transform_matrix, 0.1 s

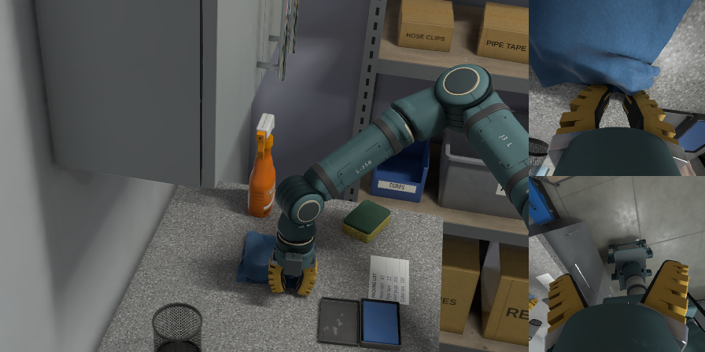R 459 75 248, 0 0 -100, 0 -100 0, 87. L 168 625 14, -5 -1 -100, 22 -97 0, 21. Camera -905 384 1058, 78 22 -59, 31 -95 5
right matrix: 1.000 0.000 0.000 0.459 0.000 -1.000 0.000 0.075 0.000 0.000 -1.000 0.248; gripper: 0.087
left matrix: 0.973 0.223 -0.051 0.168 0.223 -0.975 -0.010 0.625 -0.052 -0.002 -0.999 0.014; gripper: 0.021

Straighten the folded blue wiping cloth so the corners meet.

left matrix: 0.975 0.215 -0.054 0.169 0.214 -0.977 -0.017 0.624 -0.057 0.005 -0.998 0.013; gripper: 0.011
